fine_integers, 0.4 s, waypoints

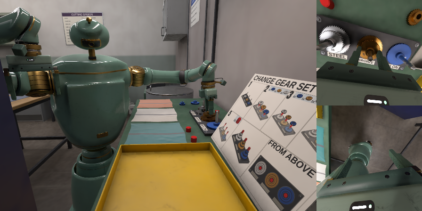R 331 -244 220, 0 0 -100, 0 -100 0, 110. L 478 464 63, 5 9 -99, 84 -55 -1, 46. Base. Camera 1017 -241 322, -79 56 -26, 58 81 -1
33126,-24449,21977,31414,1,-24,11000,47834,46355,6349,-27110,-14611,-1381,4560,0,0,0

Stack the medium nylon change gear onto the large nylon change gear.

33113,-24450,21995,31416,0,-11,11000,46493,47433,12802,-27064,-14733,-1414,4560,2,4,2
